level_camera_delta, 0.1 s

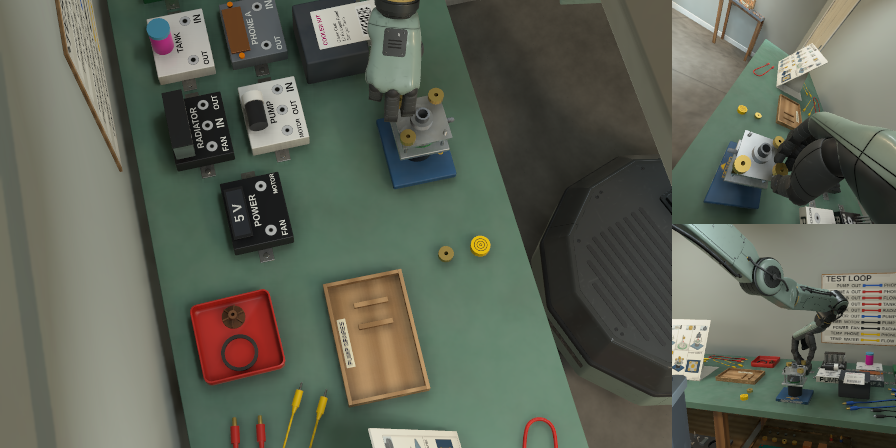R 113 1442 756, 0 100 0, -10 0 -99, 16, tips 20 38 148, 31 73 150, 8 73 149, -14 52 67. Base. Camera 1591, 1 94 35, 100 -1 0

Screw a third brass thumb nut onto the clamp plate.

R500503500500500500485t502512497i499494498m500494497r500500500 B500500500
